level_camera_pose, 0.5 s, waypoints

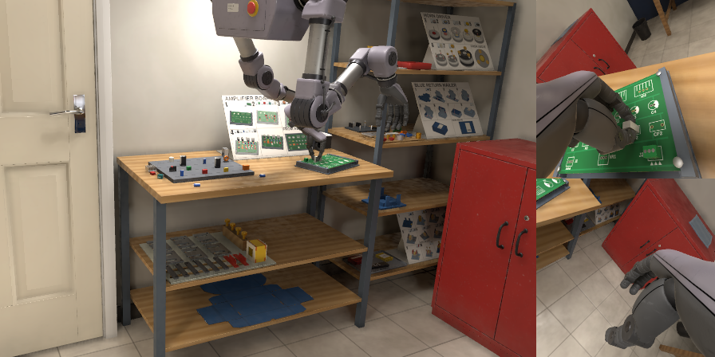R 403 281 1732, -11 98 -18, 69 21 69, 60, tips 15 9 125, 24 84 126, 5 84 125, -14 85 122, -36 84 110. L 236 520 2215, 5 100 -1, -94 5 34, 0, tips 13 -37 124, 21 -57 126, 5 -45 63, -12 -43 56, -28 -40 51. Base. Camera 564, 2 27 96, 100 -6 0
R601570683489598482569521569060t500500500i500500500m500500500r500500500l500500500 L559630804505600499406505534000t500500500i500500500m500500500r500500500l500500500 B500500500

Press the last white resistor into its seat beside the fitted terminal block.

Rm500499500r500501500 L559630804505600499406505534006t500504500i500495500m500500502r500500502l500500502
